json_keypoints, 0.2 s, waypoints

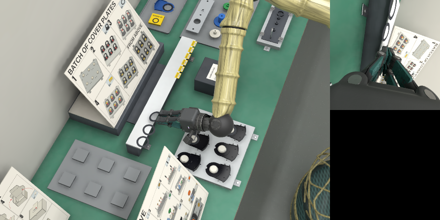R 867 -99 96, 86 -39 -34, 31 -15 94, 0. Base. Camera 828 912 1716, 2 -54 -84, -100 3 -4
{"arm": {"points": [764.3, -52.8, 137.4, 863.9, -97.8, 86.9, 870.1, -100.8, 105.7]}, "base": [0.0, 0.0, 0.000]}

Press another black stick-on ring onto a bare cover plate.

{"arm": {"points": [739.6, -40.9, 145.4, 836.7, -86.0, 90.4, 843.6, -89.3, 108.9]}}
